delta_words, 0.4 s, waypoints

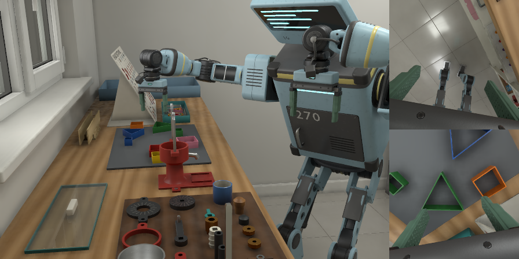R -177 378 1649, 1 100 0, -95 1 32, 89. L 326 278 1097, 0 100 0, -78 0 63, 110. Base. Camera 1328, -1 28 96, 100 2 0

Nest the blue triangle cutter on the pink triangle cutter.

R left 87 down 36 near 87 cw 8 L up 1 B500500500
